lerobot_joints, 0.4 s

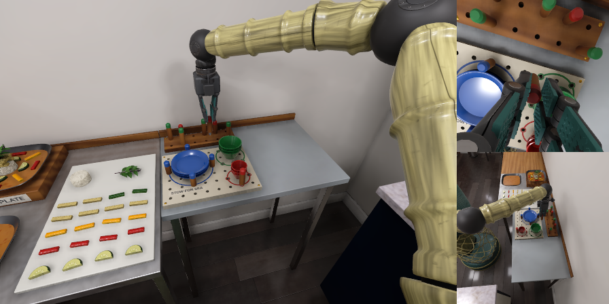R joints 122 16 59 80 -56 -77 42, 831 16 166, 1 0 -100, 17 -98 1, 15. Torso joints 568. Base. Head -4 39. Camera 135 -6 550, 78 -5 -63, -7 -100 0
{"j1.pos": 121.5, "j2.pos": 16.0, "j3.pos": 58.8, "j4.pos": 80.3, "j5.pos": -56.3, "j6.pos": -76.6, "j7.pos": 41.9, "grip.pos": 14, "t1.pos": 568.0, "forward.pos": 0.0, "left.pos": 0.0, "turn_left.pos": 0.0, "pan.pos": -4.0, "tilt.pos": 39.0}

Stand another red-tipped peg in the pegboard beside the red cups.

{"j1.pos": 127.4, "j2.pos": 22.8, "j3.pos": 58.2, "j4.pos": 96.1, "j5.pos": -56.4, "j6.pos": -74.2, "j7.pos": 48.6, "grip.pos": 0, "t1.pos": 568.8, "forward.pos": 0.1, "left.pos": 0.0, "turn_left.pos": 0.0, "pan.pos": -4.1, "tilt.pos": 39.0}
